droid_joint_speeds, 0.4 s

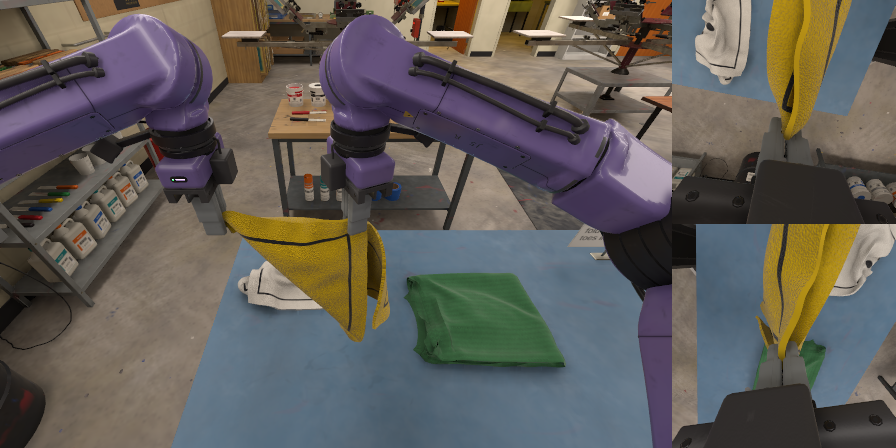R joints 116 19 95 83 -17 -134 3, 467 -28 1275, 0 0 -100, 91 42 0, 6. L joints 130 43 78 97 -14 -128 11, 464 177 1276, 0 0 -100, -100 -2 0, 7. Torso joints 840. Base. Head 0 41. Camera 134 0 1564, 75 0 -66, 0 -100 0

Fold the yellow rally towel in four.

[-0.14, -0.04, 0.19, -0.01, 0.01, -0.21, -0.40, 0.92, 0.00, 0.00, 0.00, 0.00, 0.00, 0.00, 0.00, 0.94, 0.000, 0.000, 0.000, 0.000, 0.00, 0.00]
